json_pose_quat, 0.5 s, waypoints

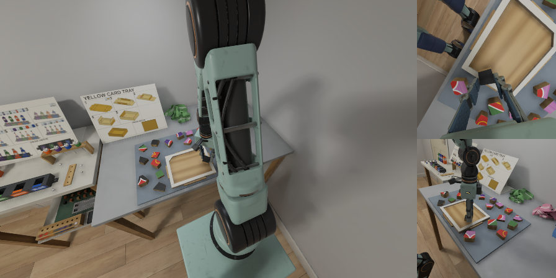R 383 -63 77, 0 -1 -100, 68 73 0, 40. Base. Camera -9 103 704, 60 -27 -75, -41 -91 0
{"arm": {"position": [0.383, -0.063, 0.077], "rotation": [0.002, 0.368, 0.930, -0.003], "gripper": 0.040}, "base": [0.000, 0.000, 0.000]}

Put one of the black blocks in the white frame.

{"arm": {"position": [0.370, 0.066, 0.076], "rotation": [0.001, 0.131, 0.991, 0.000], "gripper": 0.031}}
